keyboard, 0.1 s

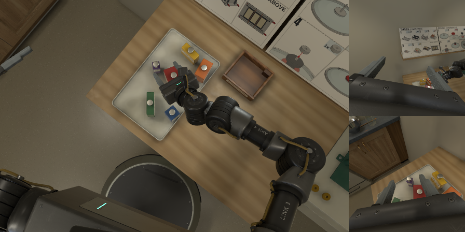R -26 1098 286, -43 59 68, 85 3 52, 64. L -368 739 290, 78 7 62, 59 26 -77, 110. Camera 2123, 0 99 13, 100 0 0

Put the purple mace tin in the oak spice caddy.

R> a3 f10 w10
